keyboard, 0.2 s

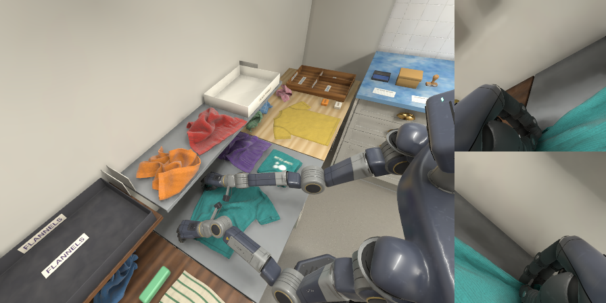R -187 953 681, -44 88 17, -82 -47 32, 0, tips 17 44 122, 22 56 125, 4 53 124, -12 50 122, -27 53 109. L -258 949 442, -33 94 7, 92 34 -20, 0, tips 13 -47 122, 21 -51 124, 4 -55 125, -12 -49 122, -27 -51 109. Base. Camera 978, -6 71 70, 100 8 0

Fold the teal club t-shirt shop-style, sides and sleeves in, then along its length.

R> d2 r8 L> a3 w1 e1
